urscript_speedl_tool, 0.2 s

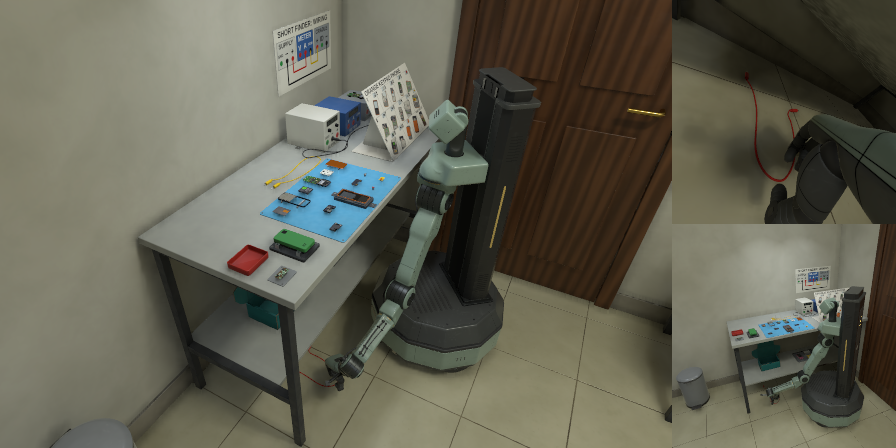R -24 1631 1146, 0 100 0, -42 0 91, 24, tips 22 23 130, 23 80 130, 8 53 90, -13 48 80. Base. Camera 1668, -1 59 81, 100 1 0

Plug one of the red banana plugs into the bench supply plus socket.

speedl(in_tool([0.000, 0.000, 0.010, 0.00, 0.00, -0.05]), a=5)
rq_move(225)
set_thumb([0.000, 0.030, 0.000])
set_index([0.001, -0.010, 0.000])
set_middle([0.000, 0.000, 0.000])
set_ring([0.000, 0.000, 0.000])
set_base([0.000, 0.000, 0.00])
